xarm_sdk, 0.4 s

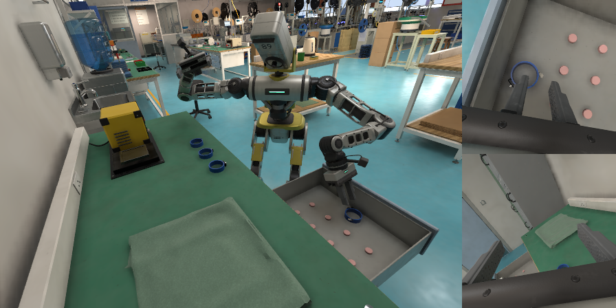R 412 -272 529, 91 41 -7, 38 -89 -26, 110. L 517 310 93, 32 38 -87, 77 -64 0, 32. Camera 1163 120 663, -80 -30 -52, -30 95 -8
right.set_servo_cartesian([411.8, -272.3, 528.7, -105.1, -74.5, -51.1])
right.set_gripper_position(850)
left.set_servo_cartesian([516.6, 310.3, 92.8, -180.0, -30.0, 50.1])
left.set_gripper_position(245)

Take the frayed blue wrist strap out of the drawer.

left.set_servo_cartesian([520.4, 312.7, 81.4, -180.0, -30.1, 53.0])
